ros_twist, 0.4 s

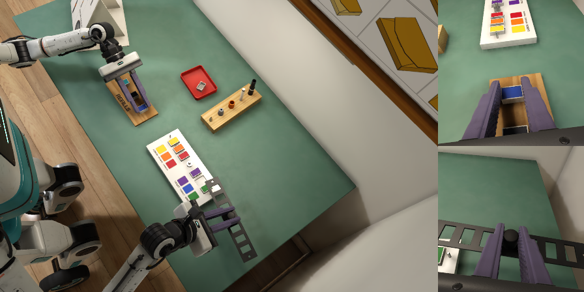R 598 -365 108, 82 6 -57, 7 -100 0, 21. L 489 99 31, 18 -80 -58, -98 -22 1, 31. Camera 381 -543 1080, 25 36 -90, 91 -40 9

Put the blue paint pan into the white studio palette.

right_twist: {linear: {x: 0.000, y: 0.000, z: 0.000}, angular: {x: 0.00, y: 0.00, z: 0.00}}
right_gripper: {position: 0.011}
left_twist: {linear: {x: 0.006, y: -0.024, z: 0.050}, angular: {x: 0.00, y: 0.00, z: 0.00}}
left_gripper: {position: 0.025}
